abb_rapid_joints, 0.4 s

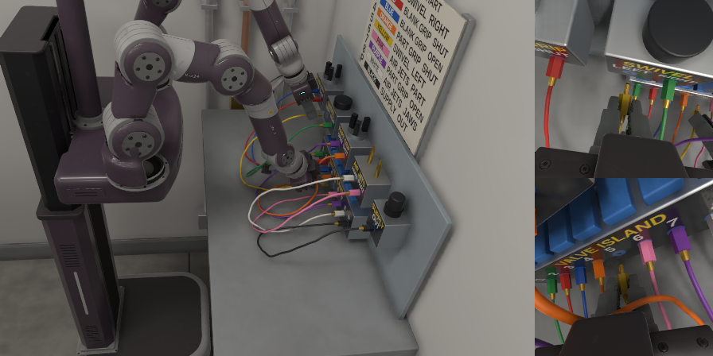R joints -14 12 81 64 -19 -20 46, 517 -46 61, 62 28 -73, -5 -92 -39, 15. L joints -10 21 20 109 -70 7 80, 517 131 180, 48 2 -88, 3 -100 -1, 14. Torso joints 786. Base. Camera 175 -955 888, 16 74 -65, 99 -13 9
T_ROB_R: MoveAbsJ [-14.3,12.0,81.3,63.7,-19.4,-20.5,46.1], vmax, fine, tool0;
T_ROB_R: g_MoveTo 14.5;
T_ROB_L: MoveAbsJ [-10.2,21.5,19.7,108.6,-69.6,6.6,79.7], vmax, fine, tool0;
T_ROB_L: g_MoveTo 14.4;
Set_torso [786.3];
Set_base [0.0,0.0,0.0];

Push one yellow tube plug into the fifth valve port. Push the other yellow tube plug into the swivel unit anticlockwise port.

T_ROB_R: MoveAbsJ [-13.7,13.1,80.3,63.4,-21.8,-20.6,46.8], vmax, fine, tool0;
T_ROB_R: g_MoveTo 0.5;
T_ROB_L: MoveAbsJ [-10.2,21.9,19.3,108.5,-69.4,6.6,79.5], vmax, fine, tool0;
T_ROB_L: g_MoveTo 0.5;
Set_base [0.2,0.0,0.0];
